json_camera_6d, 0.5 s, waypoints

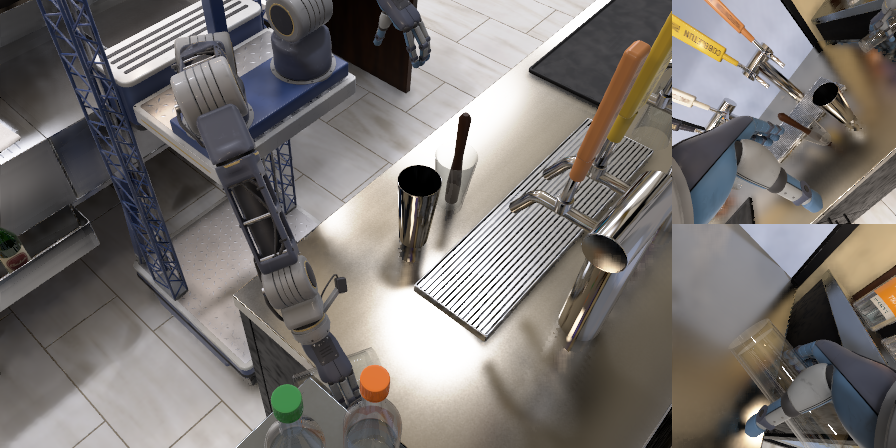R 8 272 1128, 10 61 79, 51 65 -57, 81, tips 12 -11 103, 18 89 104, 3 90 105, -11 90 102. L 118 -332 1237, 2 64 77, -72 -52 45, 81, tips 13 10 103, 18 -89 104, 3 -89 105, -11 -90 102. Camera 1059, -2 -64 -77
{"right": {"position": [0.008, 0.272, 1.128], "rotation": [0.857, -0.453, 0.246, 0.506, 0.651, -0.565], "gripper": 0.081, "thumb": [0.012, -0.011, 0.103], "index": [0.018, 0.089, 0.104], "middle": [0.003, 0.090, 0.105], "ring": [-0.011, 0.090, 0.102]}, "left": {"position": [0.118, -0.332, 1.237], "rotation": [-0.689, 0.567, -0.451, -0.724, -0.522, 0.450], "gripper": 0.081, "thumb": [0.013, 0.010, 0.103], "index": [0.018, -0.089, 0.104], "middle": [0.003, -0.089, 0.105], "ring": [-0.011, -0.090, 0.102]}}

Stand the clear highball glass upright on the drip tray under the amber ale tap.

{"right": {"position": [0.008, 0.273, 1.130], "rotation": [0.852, -0.461, 0.248, 0.514, 0.645, -0.565], "gripper": 0.078, "thumb": [0.012, -0.006, 0.104], "index": [0.018, 0.084, 0.105], "middle": [0.003, 0.085, 0.105], "ring": [-0.011, 0.085, 0.102]}, "left": {"position": [0.118, -0.332, 1.238], "rotation": [-0.689, 0.567, -0.451, -0.724, -0.522, 0.451], "gripper": 0.081, "thumb": [0.013, 0.010, 0.103], "index": [0.018, -0.089, 0.104], "middle": [0.003, -0.089, 0.105], "ring": [-0.011, -0.090, 0.102]}}
